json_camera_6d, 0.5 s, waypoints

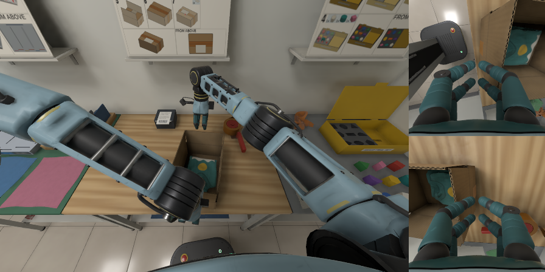R -15 -49 643, -2 77 64, 13 -63 76, 5, tips 19 -10 131, 19 11 131, -19 11 131, -19 -10 131. L -36 213 421, 2 53 85, 13 -84 53, 4, tips 18 10 131, 19 -10 131, -19 -10 131, -19 10 131. Base. Head -9 49. Camera 644, 0 -66 -75
{"right": {"position": [-0.015, -0.049, 0.643], "rotation": [-0.991, -0.098, 0.087, 0.130, -0.631, 0.765], "gripper": 0.005, "thumb": [0.019, -0.010, 0.131], "index": [0.019, 0.011, 0.131], "middle": [-0.019, 0.011, 0.131], "ring": [-0.019, -0.010, 0.131]}, "left": {"position": [-0.036, 0.213, 0.421], "rotation": [-0.991, -0.099, 0.087, 0.130, -0.840, 0.527], "gripper": 0.004, "thumb": [0.018, 0.010, 0.131], "index": [0.019, -0.010, 0.131], "middle": [-0.019, -0.010, 0.131], "ring": [-0.019, 0.010, 0.131]}, "base": [0.000, 0.000, 0.000], "head": [-0.151, 0.851]}

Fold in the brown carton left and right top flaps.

{"right": {"position": [-0.014, -0.041, 0.651], "rotation": [-0.991, -0.099, 0.085, 0.129, -0.634, 0.763], "gripper": 0.004, "thumb": [0.019, -0.011, 0.130], "index": [0.019, 0.011, 0.131], "middle": [-0.019, 0.011, 0.131], "ring": [-0.019, -0.011, 0.131]}, "left": {"position": [-0.035, 0.216, 0.426], "rotation": [-0.991, -0.098, 0.087, 0.130, -0.840, 0.527], "gripper": 0.005, "thumb": [0.018, 0.010, 0.132], "index": [0.019, -0.011, 0.131], "middle": [-0.019, -0.010, 0.131], "ring": [-0.019, 0.010, 0.131]}, "base": [0.000, 0.000, 0.000], "head": [-0.151, 0.851]}
